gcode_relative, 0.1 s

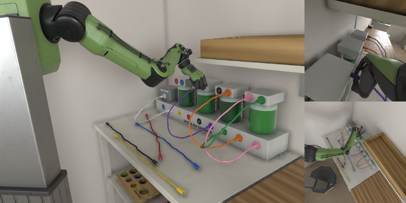R 485 -594 228, 31 -19 -93, -75 -65 -12, 1, tips 15 35 106, 19 58 109, 7 45 62, -10 43 55. Base. Camera -669 -520 508, 95 14 -28, 13 -99 -6

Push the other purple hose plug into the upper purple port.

G91 G1 X0.3 Y-0.4 Z0.0 A0.0 B0.0 C0.0 S2.1
M100 (thumb) -0.5 -4.6 2.0
M100 (index) -0.4 5.0 2.1
